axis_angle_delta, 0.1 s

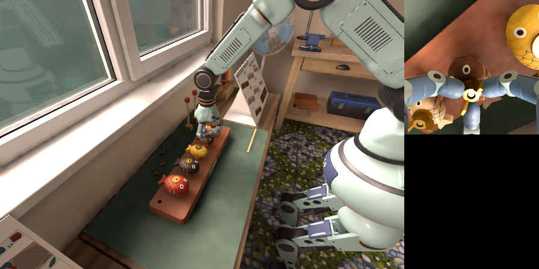R 518 38 106, 0 0 -100, 92 38 0, 20, tips 0 -17 133, 16 9 133, -16 9 133. Base. Camera 295 598 592, 31 -71 -63, -92 -39 -1

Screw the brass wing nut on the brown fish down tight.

position: 0.0 0.0 0.0; gripper: 1.3; thumb: 0.0 0.3 0.0; index: -0.4 -0.3 -0.1; middle: 0.1 0.0 0.0
base: 0.0 0.0 0.0
